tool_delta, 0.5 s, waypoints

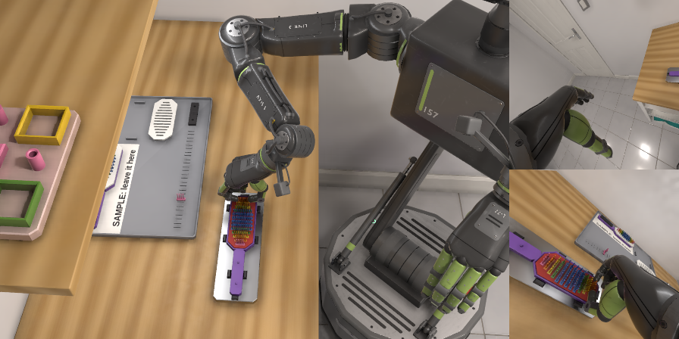R -38 1056 733, -1 100 -1, -100 -1 7, 9, tips 18 29 106, 18 63 109, 6 43 70, -10 41 62, -21 39 56. L 278 736 393, 0 100 0, 70 0 71, 96, tips 15 12 123, 21 -106 124, 4 -106 125, -13 -107 122, -28 -104 102. Base. Camera 1087, -1 79 61, 100 1 0

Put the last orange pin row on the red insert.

R500500500500500500506t500495501i500504500m500500500r500500500l500500500 L500500500 B500500500
